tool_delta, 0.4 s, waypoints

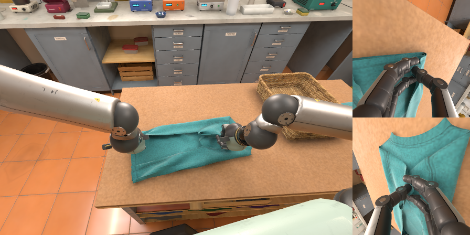R 189 547 357, -11 85 51, 18 52 -83, 0, tips 0 -8 144, 23 -8 143, 0 9 150, -23 -8 143. L -157 559 351, -11 86 50, -19 -51 84, 0, tips 0 9 144, 23 7 144, 0 -7 149, -23 8 143. Base. Camera 590, 0 76 65, 100 0 0

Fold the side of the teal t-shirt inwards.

R500507498t500514493i500500500m500483493r500500500 L501496500500500500500t500485493i500502499m500516494r500501500 B500500500
